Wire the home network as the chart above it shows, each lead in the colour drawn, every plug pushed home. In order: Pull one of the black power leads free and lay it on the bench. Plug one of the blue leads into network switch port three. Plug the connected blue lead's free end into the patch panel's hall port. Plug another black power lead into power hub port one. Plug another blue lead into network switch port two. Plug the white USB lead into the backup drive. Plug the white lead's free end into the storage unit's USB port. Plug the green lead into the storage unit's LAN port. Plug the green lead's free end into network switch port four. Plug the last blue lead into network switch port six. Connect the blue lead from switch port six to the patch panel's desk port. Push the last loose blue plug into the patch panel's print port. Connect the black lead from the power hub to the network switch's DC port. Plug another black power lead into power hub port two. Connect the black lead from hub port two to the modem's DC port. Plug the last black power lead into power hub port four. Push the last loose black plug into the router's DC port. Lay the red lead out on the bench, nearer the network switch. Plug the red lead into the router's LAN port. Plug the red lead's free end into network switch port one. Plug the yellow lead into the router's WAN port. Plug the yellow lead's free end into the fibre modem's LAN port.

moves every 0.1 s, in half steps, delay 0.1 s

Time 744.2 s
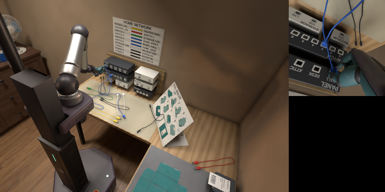C540 R425696579560482578497597525000t525537624i516555625m507545562r490543556l478541551e407595506

hold
Rt495537480i507468482
hold
hold
Rt493537480i507467482
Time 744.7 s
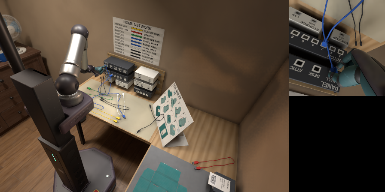C540 R425696579560482578497597525000t525537624i516555626m507545562r490543556l478541551e407595506

hold
hold
hold
Rt493537480i507466481
hold
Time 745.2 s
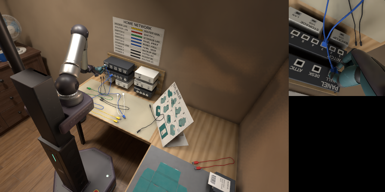C540 R425696579560482578497597525000t522537624i516556626m507545562r490543556l478541551e406595506

Rt495537480i507465480
hold
hold
Rt511535482
Rt519524491i504477487
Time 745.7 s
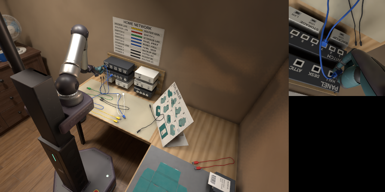C540 R426696580560482578497597525000t496549617i519539619m507545562r490543556l478541551e407595506

Rt515505500i499505504r499501499l500501499
Rt508495504i497515510m500499500
hold
Rt506497502i498511507
Rt506501501i498507505l500499501
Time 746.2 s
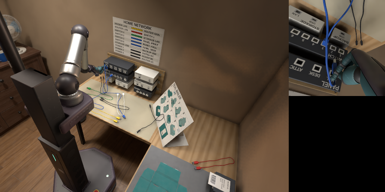C540 R426696580560482578497597525000t510557616i521529613m507547563r490544555l478542550e407595506

Rt506504499i499504503m500498500
Rt507507497i500502501
Rt507510494i500499499
Rt507511494i500498499
Rt506503499i499505504m500499499
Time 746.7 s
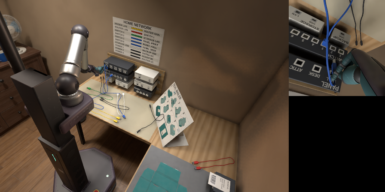C540 R426696580560482578497597525000t511558615i521528612m507547563r489544555l477542551e407595506

Rt505495504i497512508l501501499
Rt505480509i496521512m500497511r501497511l501497509
Rt505482508
Rt506487506i497517509
Rt506491504i498511505
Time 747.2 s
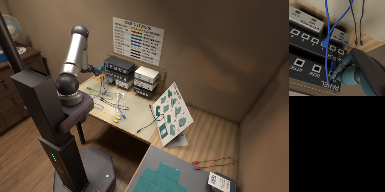C540 R426696580560482578497597525000t509549621i519536620m507544573r490540565l478539559e407595506

Rt506493503
Rt506497503
Rt507498503
hold
Rt507499501i499504501
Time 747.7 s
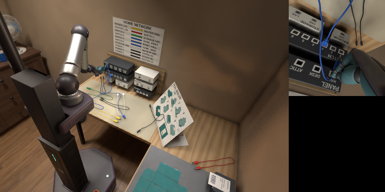C540 R426696580560482578497597525000t508549622i519540622m507544574r490541566l478539560e407595506

Rt509511495i502490495m500499498r500500498l501501498
Rt511524487i505480487m500500497r500500497l501501497
Rt511528483i505477483m500500497
Rt511526485i505479484m500500497r500500497l501500497
Rt511522487i504483487m500500497r500500497
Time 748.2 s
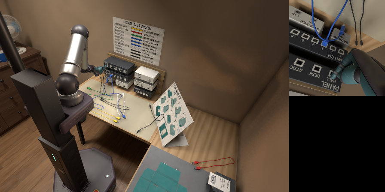C540 R426696580560482578497597525000t508555619i520532617m506545572r490541563l479540557e407595506

Rt507487506i496519509m500500497l500500498
Rm500499498l500501500
Ri497516507m500498500r499500502l500500502
Rm500498503r499500503l500500503
Rt507493503i499511504r500500504l500499503
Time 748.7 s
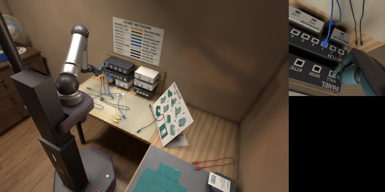C540 R426696580560482578497597525000t507549621i518541622m506545570r490540562l479540556e407595506

R499498498m500500502r500500502l500500502
R483510490t506490503i499513504m500500502r500500502
R465520478t506483503i499519504l500500501
R460512450503502508500t506479503i499524504m500500502e493502500
R474490423505504518500t505481502i499521503
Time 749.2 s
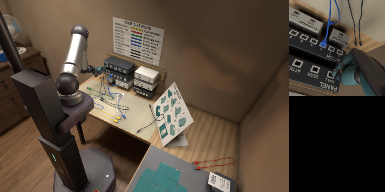C540 R422698579560482578497597525000t510540623i518552625m506544573r490540566l478539559e405597507

R494464411509506530500t501491500i499509500
R514450415510506539500t501497500
R522444424511508544500i499501500
R527444430510508546500i499500500
R528444432509510548500
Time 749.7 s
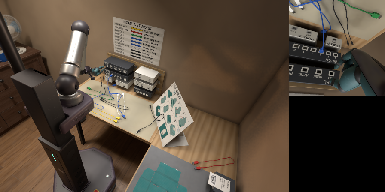C540 R422691563566492575476592531014t514527624i517567626m506544575r490540566l478539559e414583496

R531444432508508546500i499500500
R536446433506508547500t501501500
R541450433503508547500
R545454435501508548500
R548460435499508547500
